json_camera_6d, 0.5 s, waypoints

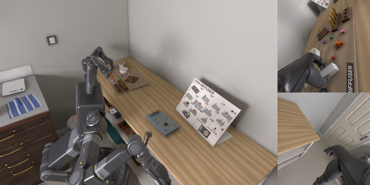R 86 401 888, 1 81 59, 87 28 -40, 96, tips 15 -12 123, 21 106 124, 4 106 125, -13 107 122, -28 104 102. L -314 -255 2032, 5 74 67, -93 -20 29, 22, tips 15 -25 124, 24 -62 126, 6 -62 125, -10 -40 66, -21 -40 59. Base. Camera 1033, -1 -81 -59
{"right": {"position": [0.086, 0.401, 0.888], "rotation": [0.492, -0.518, 0.699, 0.870, 0.282, -0.403], "gripper": 0.096, "thumb": [0.015, -0.012, 0.123], "index": [0.021, 0.106, 0.124], "middle": [0.004, 0.106, 0.125], "ring": [-0.013, 0.107, 0.122], "little": [-0.028, 0.104, 0.102]}, "left": {"position": [-0.314, -0.255, 2.032], "rotation": [-0.351, 0.644, -0.680, -0.935, -0.199, 0.294], "gripper": 0.022, "thumb": [0.015, -0.025, 0.124], "index": [0.024, -0.062, 0.126], "middle": [0.006, -0.062, 0.125], "ring": [-0.010, -0.040, 0.066], "little": [-0.021, -0.040, 0.059]}, "base": [0.000, 0.000, 0.000]}

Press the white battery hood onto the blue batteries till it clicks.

{"right": {"position": [0.086, 0.401, 0.888], "rotation": [0.492, -0.519, 0.699, 0.870, 0.282, -0.403], "gripper": 0.096, "thumb": [0.015, -0.012, 0.123], "index": [0.021, 0.106, 0.124], "middle": [0.004, 0.106, 0.125], "ring": [-0.013, 0.107, 0.122], "little": [-0.028, 0.104, 0.102]}, "left": {"position": [-0.312, -0.298, 1.998], "rotation": [-0.351, 0.644, -0.680, -0.935, -0.199, 0.294], "gripper": 0.004, "thumb": [0.017, -0.047, 0.118], "index": [0.022, -0.051, 0.122], "middle": [0.005, -0.050, 0.121], "ring": [-0.009, -0.040, 0.061], "little": [-0.021, -0.040, 0.055]}, "base": [0.000, 0.000, 0.000]}
